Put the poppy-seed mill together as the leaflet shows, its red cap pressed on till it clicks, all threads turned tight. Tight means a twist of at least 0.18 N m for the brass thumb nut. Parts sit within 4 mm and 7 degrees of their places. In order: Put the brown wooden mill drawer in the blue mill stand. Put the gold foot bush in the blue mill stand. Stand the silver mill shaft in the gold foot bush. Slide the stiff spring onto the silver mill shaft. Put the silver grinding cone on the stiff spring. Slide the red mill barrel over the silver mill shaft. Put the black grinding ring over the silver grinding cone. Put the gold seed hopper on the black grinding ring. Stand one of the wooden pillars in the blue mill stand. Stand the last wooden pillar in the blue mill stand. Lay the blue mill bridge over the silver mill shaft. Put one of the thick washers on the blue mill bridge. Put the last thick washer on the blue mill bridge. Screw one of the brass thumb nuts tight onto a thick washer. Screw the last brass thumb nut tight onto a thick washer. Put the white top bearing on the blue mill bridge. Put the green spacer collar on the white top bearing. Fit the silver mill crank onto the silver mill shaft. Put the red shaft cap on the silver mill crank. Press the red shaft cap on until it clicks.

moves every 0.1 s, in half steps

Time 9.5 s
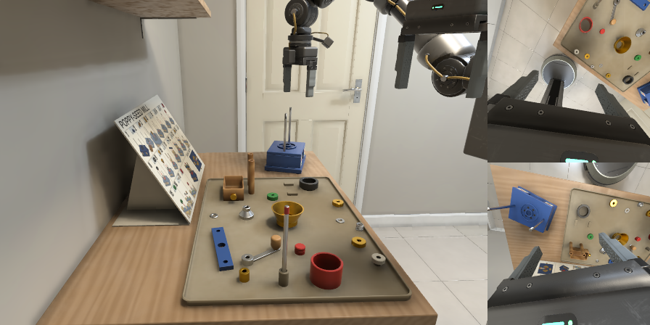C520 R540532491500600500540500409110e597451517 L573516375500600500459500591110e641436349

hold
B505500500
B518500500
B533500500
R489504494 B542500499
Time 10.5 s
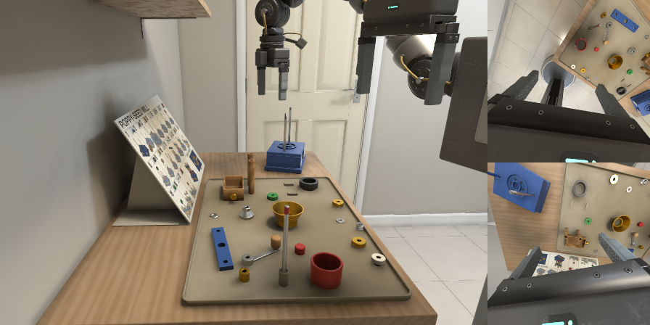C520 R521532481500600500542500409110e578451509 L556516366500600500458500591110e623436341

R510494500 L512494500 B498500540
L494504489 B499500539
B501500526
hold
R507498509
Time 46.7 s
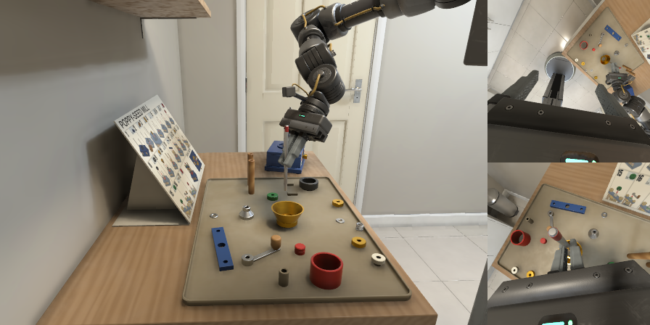C520 R524563427451578461438500579007e553488515 L560463355500600500449500586110e630383337

R520492608500518500500
R522490609500516500500
R522488609500516500500
R522488609500518500500
R526486609500518500500
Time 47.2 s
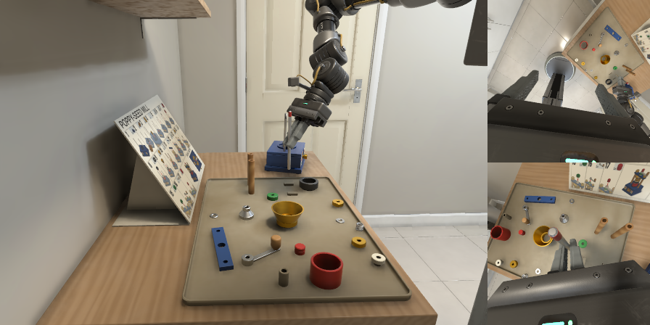C520 R530560455446578469451500587007e566468529 L560463355500600500449500586110e630383337

R526484607500516500500
R526482607500516502500
R526482605500518502500e532436513
R528480606500518502500
R528478606500518502500
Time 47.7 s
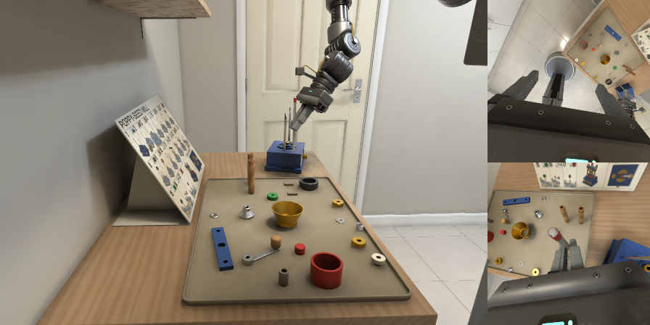C520 R537555484441578478465500594007e574449533 L560463355500600500449500586110e630383337

R530480606500518502500
R528482606500518500500
R526486609500518500500
R522490611502520502500
R514498609502522502500
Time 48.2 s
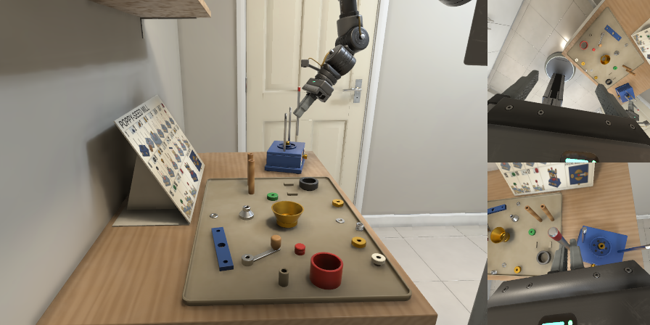C520 R544552512437577488482500598007e579438533 L560463355500600500449500586110e630383337

R504506606500524502500
R491520588500522500500
R480530568502520500500
R472536540502518500500
R471532520500514500500
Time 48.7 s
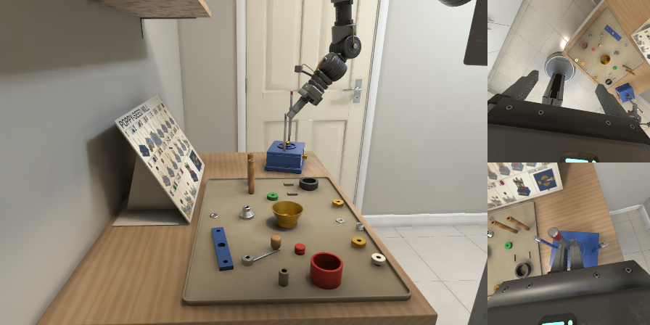C520 R539558531436577499499500600007e578442534 L560463355500600500449500586110e630383337

R481520503
hold
hold
hold
hold
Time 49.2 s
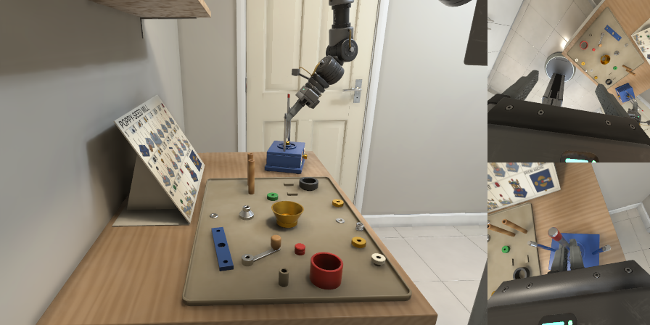C520 R538560531436577500501500600007e577445534 L561463355500600500449500586110e630383337

R500500500
R500502500
R500504500
R500506500
R500506500
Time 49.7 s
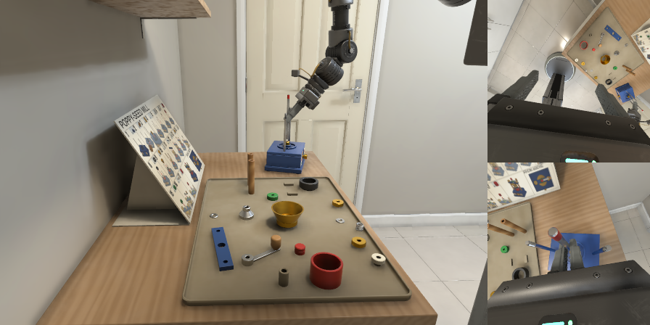C520 R538561531436577500501500600007e577446534 L560463355500600500449500586110e630383337

R502508498
R502508498
R500510500
R500512500
R500510498
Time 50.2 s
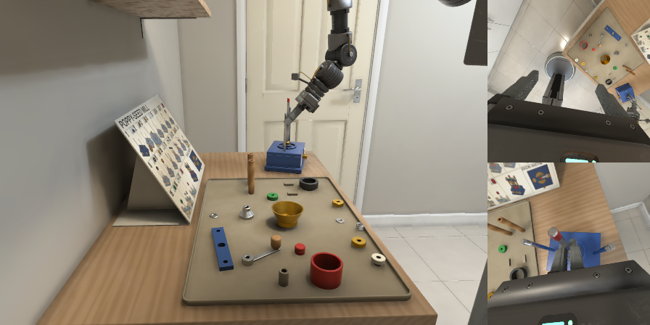C520 R538564531436577500501501600007e576448534 L560463355500600500449500586110e630383337

hold
hold
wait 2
R500510500
R500520500
R500520500
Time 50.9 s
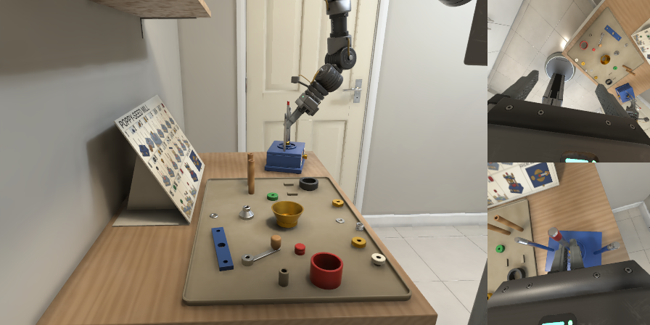C520 R538567531436577500501501600007e575451534 L560463355500600500449500586110e630383337

R502514500
R502506500502500500500
hold
hold
hold
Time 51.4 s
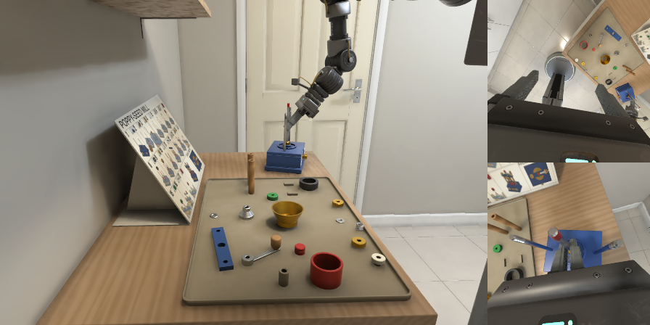C520 R538568531436577501501500600007e574453534 L560463355500600500449500586110e630383337

R500500500500500500510
R500500500500500500509
hold
hold
R502496498
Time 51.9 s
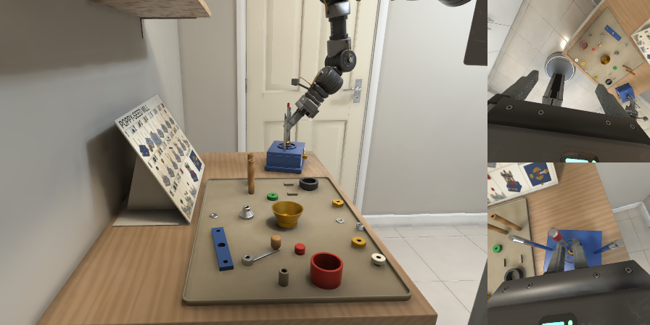C520 R538568531436577501501500600016e574453534 L560463355500600500449500586110e630383337

R516480498
R531464499500498500500
R538460488500490500500
R539464472500478500503
R537476443500468500500
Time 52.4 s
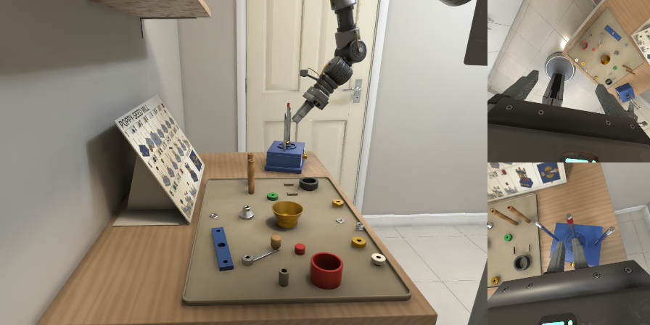C520 R546560527436577495491499600018e576447534 L561463355500600500449500586110e630383337

R535490416498462500505
R530504393498462500500
R527514387500464500503
R526518383500464500500
R524520382498466500503
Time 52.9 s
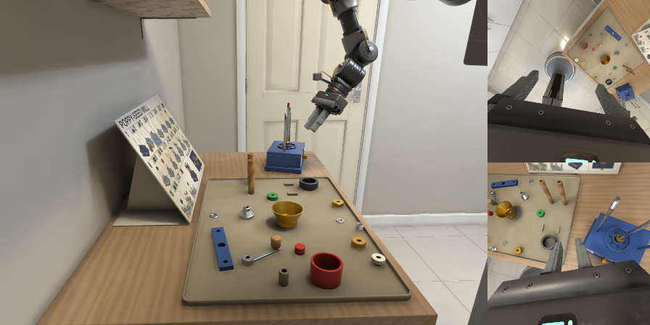C520 R554562499442577474459500591027e574452534 L560463355500600500449500586110e630383337

R524522384498466500500
R524526384500466500503
R526528385500466500500
R525530387500466500500
R525534389500466500500
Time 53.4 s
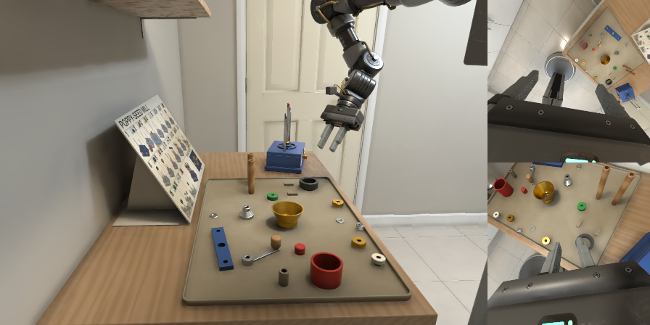C520 R560569469452577457433499574030e571468532 L560463355500600500449500586110e630383337

R525534389498466500500
R527538387498466500500
R529540391500466500500e471578465
R527542391500464500500
R522542394500464500500
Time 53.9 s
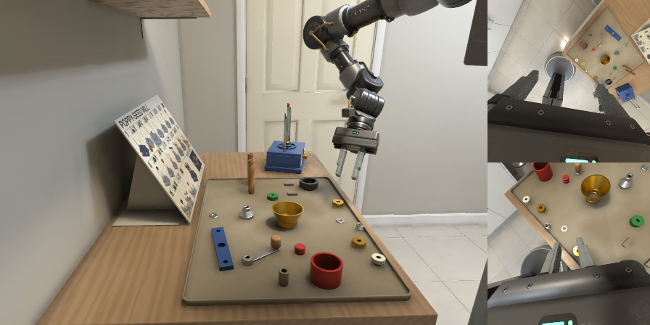C520 R567580439468576444413500550030e564489524 L560463355500600500449500586110e630383337

R522544396500462498500
R518544406500462498500
R510536433500470498500
R504524458500478500500
R503512480500488500500
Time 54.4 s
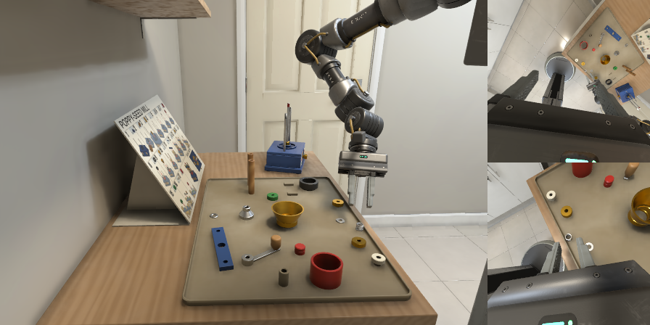C520 R570589421484577438403500525030e557501513 L560463355500600500449500586110e630383337

hold
hold
hold
R496514487
R492528474
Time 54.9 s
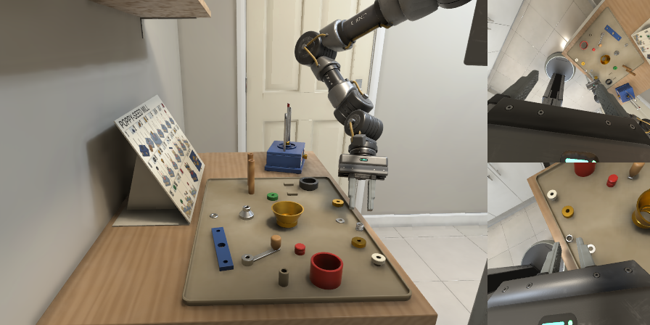C520 R569591419484576437403500524030e556502511 L561463355500600500449500586110e630383337

R491536468
R492534471e487528466
R495524479
R498514488
hold
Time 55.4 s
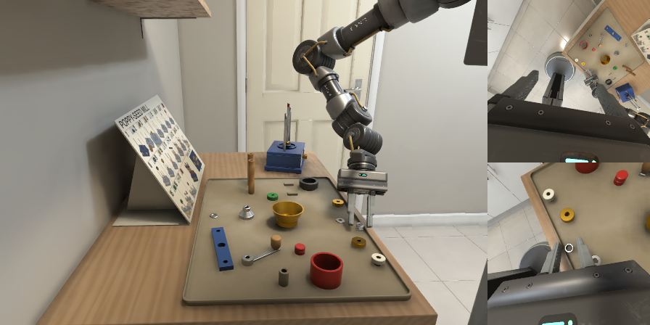C520 R568598413484576437403500524030e554508504 L560463355500600500449500586110e630383337

hold
hold
R500500500500500500477
hold
hold
hold
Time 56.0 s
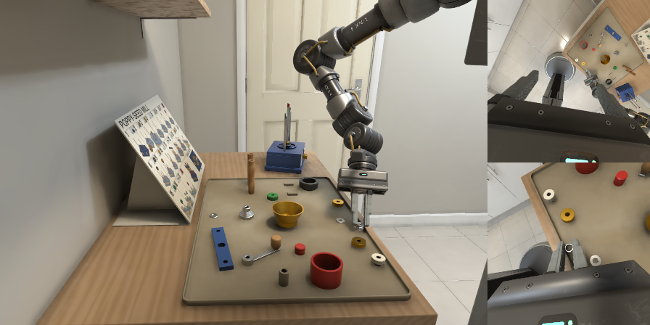C520 R568598414484576437403500524015e554508504 L561463355500600500449500586110e630383337

hold
hold
hold
hold
R495476503502508500500
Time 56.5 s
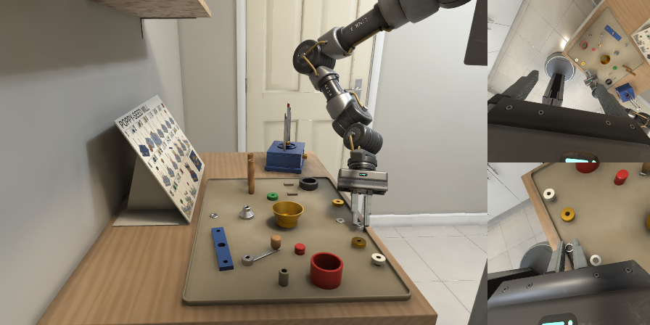C520 R568597414484577438403500525015e554508504 L561463355500600500449500586110e630383337

R492448511502516500500
R485432534502526500500
R477432557502530498500
R468442578504528499500
R464454592507524497500
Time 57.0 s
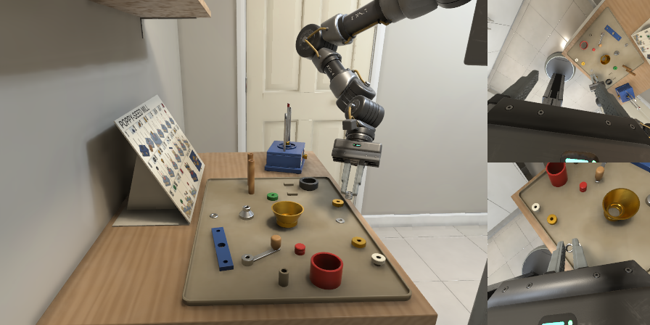C520 R562581427472579445411500546015e557497515 L561463355500600500449500586110e630383337

R463464599507522497500
R462470601507520497500
R464470602505522497500
R466468602505526497500
R472464603502530498500
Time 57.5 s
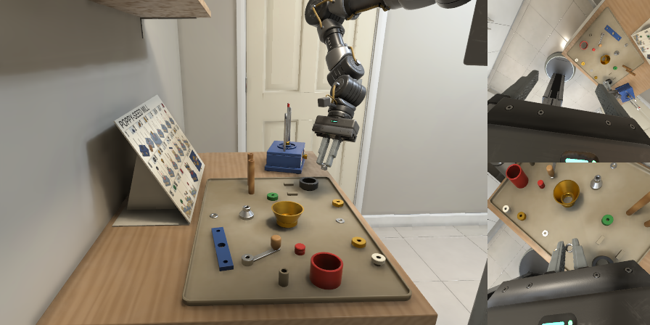C520 R553573454464582456423500564015e566473529 L560463355500600500449500586110e630383337

R474462603502534500500
R476460602500538500500e543426525
R478456602500542500500e545426521
R482454603500546502500e550430520
R486452603499548504500e545434513
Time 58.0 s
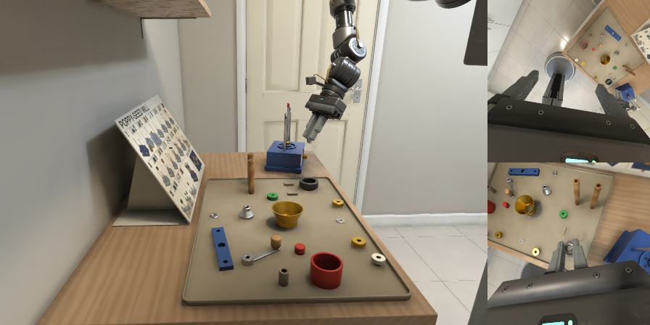C520 R547561481450582472452500588015e578453535 L560463355500600500449500586110e630383337

R488448603499550504500e543434507
R490446604499554506500e542436504
R491448602499556506500e540444500
R492448604499558506500e541440498
R492448604501558506500e531440493
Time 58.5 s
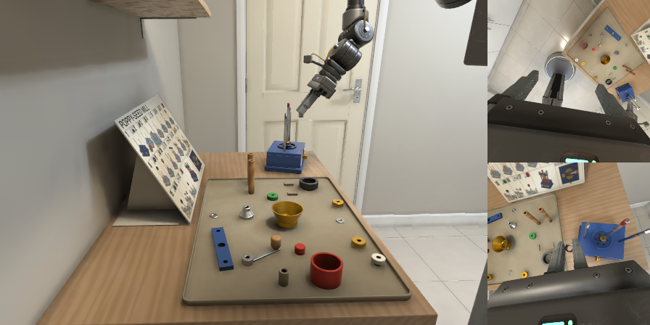C520 R545547509439579500501501600015e589436536 L560463355500600500449500586110e630383337

R495450600501560506500e520440487
R496456590501560504500e507448481
R496464578503558505500
R496478552504546503500
R497490530502534500500
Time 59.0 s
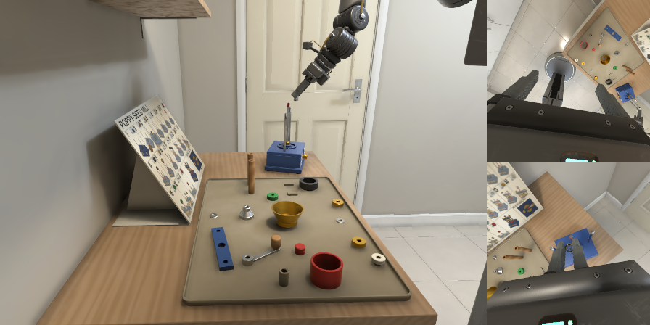C520 R544538528443577530546500589015e590424532 L561463355500600500449500586110e630383337

R498496514500518500500
hold
hold
hold
hold
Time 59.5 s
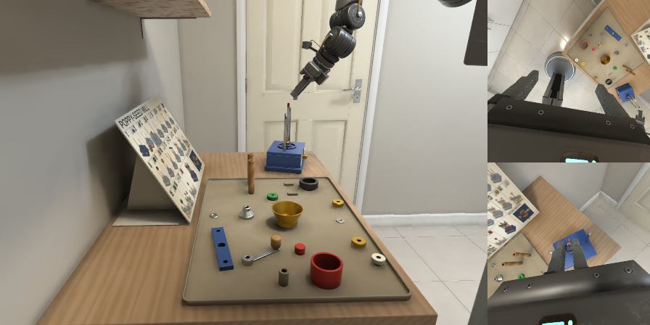C520 R544538530445577533551500586015e587422530 L561463355500600500449500586110e630383337

hold
R500500498
hold
R502500498
hold
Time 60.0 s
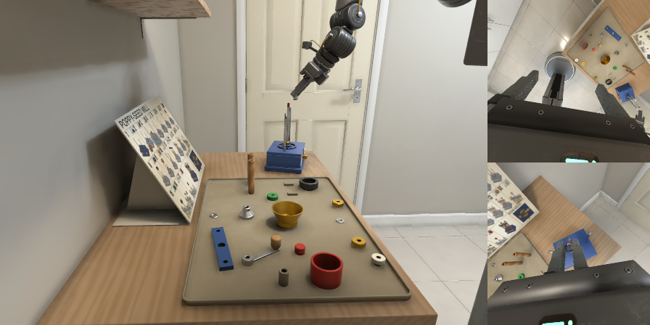C520 R544538529445577533551500586015e587423530 L560463355500600500449500586110e630383337

hold
R493500503
R487502506
R483502507
R483502507
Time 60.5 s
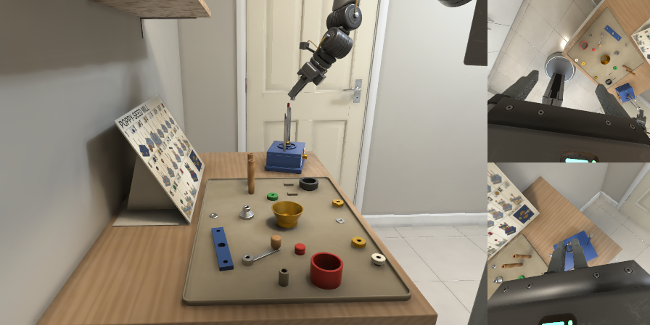C520 R541539531445577533551500586015e586423530 L560463355500600500449500586110e630383337

R483502507
R487502506
R491504505
R495506503
R498508500
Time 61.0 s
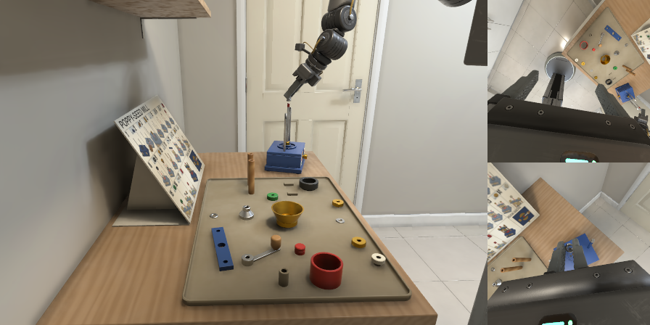C520 R538540532445577533551500586015e584423529 L560463355500600500449500586110e630383337

R500510498
R500512500
R500512500
hold
hold
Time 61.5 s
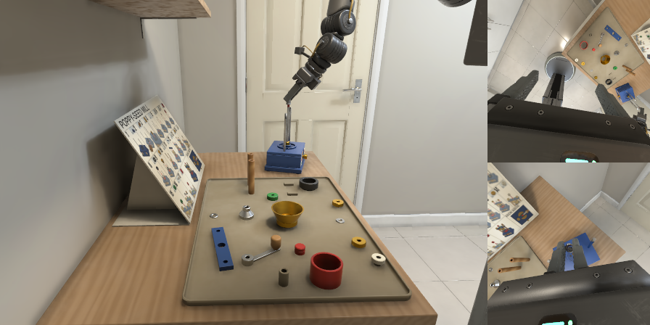C520 R538542532445577533551500586015e583426530 L560463355500600500449500586110e630383337

hold
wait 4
R500524500
R500552500
R498574500
R498584500
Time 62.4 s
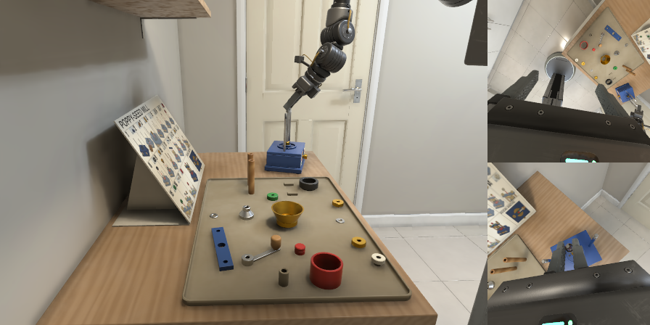C520 R538552532445577533551500586015e580436532 L561463355500600500449500586110e630383337

R498588500
R500588498
R502580498
R502568498
R502542498
